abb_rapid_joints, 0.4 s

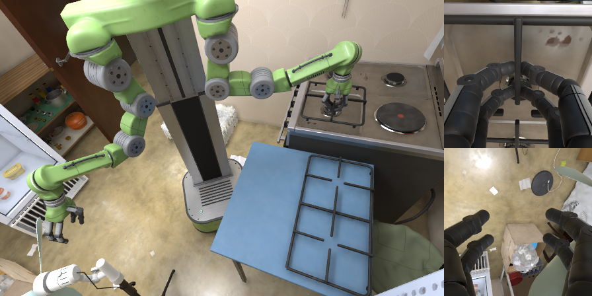R joints 48 -14 46 88 42 -122 16, 387 -535 889, 25 -28 -93, 89 -32 33, 69, tips 18 -43 147, 18 42 147, -18 42 147, -18 -42 147. L joints 76 -14 85 41 53 -141 33, 179 623 927, -3 5 -100, -58 -81 -2, 1, tips 19 8 145, 18 -9 146, -18 -8 146, -18 8 146. Torso joints 699. Base. Camera 851 86 1659, -64 2 -76, 22 96 -16
T_ROB_R: MoveAbsJ [48.0,-13.6,46.3,87.6,42.2,-121.9,15.5], vmax, fine, tool0;
T_ROB_R: g_MoveTo 69.0;
T_ROB_R: Set_thumb [18.4,-42.8,146.5];
T_ROB_R: Set_index [18.4,42.3,146.8];
T_ROB_R: Set_middle [-18.4,42.3,146.8];
T_ROB_R: Set_ring [-18.4,-42.4,146.8];
T_ROB_L: MoveAbsJ [75.8,-14.2,84.7,41.2,52.6,-141.2,32.6], vmax, fine, tool0;
T_ROB_L: g_MoveTo 0.7;
T_ROB_L: Set_thumb [18.6,7.8,145.2];
T_ROB_L: Set_index [18.4,-8.9,145.8];
T_ROB_L: Set_middle [-18.4,-8.4,146.5];
T_ROB_L: Set_ring [-18.4,8.4,145.7];
Set_torso [698.8];
Set_base [0.0,0.0,0.0];

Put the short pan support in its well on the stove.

T_ROB_R: MoveAbsJ [48.0,-13.6,46.2,87.6,42.2,-121.9,15.5], vmax, fine, tool0;
T_ROB_R: g_MoveTo 69.7;
T_ROB_R: Set_thumb [18.4,-43.4,145.8];
T_ROB_R: Set_index [18.4,42.6,146.8];
T_ROB_R: Set_middle [-18.4,42.6,146.8];
T_ROB_R: Set_ring [-18.4,-42.7,146.8];
T_ROB_L: MoveAbsJ [76.7,-13.9,83.8,42.0,51.5,-140.6,31.1], vmax, fine, tool0;
T_ROB_L: g_MoveTo 0.1;
T_ROB_L: Set_thumb [18.6,-22.3,125.2];
T_ROB_L: Set_index [18.4,36.1,109.8];
T_ROB_L: Set_middle [-18.4,37.6,107.5];
T_ROB_L: Set_ring [-18.4,-35.4,110.7];
Set_base [0.1,0.0,0.0];
